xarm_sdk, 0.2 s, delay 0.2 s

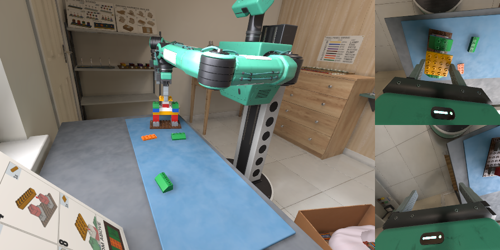R 463 -320 192, 0 -1 -100, 18 98 -1, 110. L 499 -45 162, 0 0 -100, 26 97 0, 63. Base. Camera 776 788 401, -40 -82 -40, -91 42 6
right.set_servo_cartesian([463.0, -320.1, 192.0, -179.2, 0.2, 169.4])
right.set_gripper_position(850)
left.set_servo_cartesian([498.6, -45.2, 161.9, 179.9, -0.3, 165.0])
left.set_gripper_position(485)
base.move(0.0, 0.0, 0.0)

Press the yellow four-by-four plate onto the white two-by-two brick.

right.set_servo_cartesian([463.7, -320.0, 191.9, -179.1, 0.2, 169.4])
left.set_servo_cartesian([499.4, -45.4, 162.0, 179.8, -0.4, 165.0])
left.set_gripper_position(570)
base.move(0.1, 0.0, 0.0)
